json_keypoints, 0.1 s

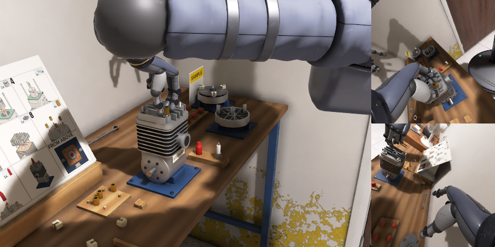R 601 -326 1093, 0 0 -100, 48 88 0, 96, tips 15 -12 123, 24 104 125, 7 106 125, -10 40 66, -21 39 59. L 447 15 1019, 0 1 -100, 31 95 1, 18, tips 15 -31 124, 24 -64 126, 7 -64 126, -10 -41 66, -22 -39 60. Base. Camera 175 841 1380, 24 -88 -42, -97 -25 -1
{"right": {"points": [600.7, -325.3, 1212.6, 572.7, -376.6, 1092.8, 628.5, -274.9, 1092.4], "thumb": [15.3, -12.1, 122.7], "index": [23.6, 103.6, 125.1], "middle": [6.5, 105.8, 125.3], "ring": [-9.8, 40.4, 65.9], "little": [-21.0, 39.3, 59.4]}, "left": {"points": [446.8, 13.5, 1139.4, 453.2, 33.0, 1019.7, 441.3, -3.2, 1019.2], "thumb": [14.6, -30.7, 124.2], "index": [23.6, -63.9, 125.7], "middle": [6.6, -63.7, 125.5], "ring": [-10.0, -40.5, 65.7], "little": [-21.7, -39.0, 59.7]}, "base": [0.0, 0.0, 0.000]}

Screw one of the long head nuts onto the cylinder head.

{"right": {"points": [600.3, -326.1, 1212.1, 572.4, -377.3, 1092.3, 628.1, -275.6, 1091.9], "thumb": [15.2, -12.2, 122.7], "index": [23.7, 105.3, 124.4], "middle": [6.6, 106.0, 125.3], "ring": [-9.8, 40.5, 66.0], "little": [-20.6, 39.3, 59.3]}, "left": {"points": [445.2, 13.4, 1140.7, 445.2, 33.1, 1020.8, 446.5, -5.1, 1020.6], "thumb": [14.7, -30.8, 124.3], "index": [23.6, -64.4, 125.8], "middle": [6.7, -63.6, 125.6], "ring": [-10.1, -40.5, 65.3], "little": [-21.4, -39.0, 59.7]}, "base": [0.1, 0.0, 0.000]}
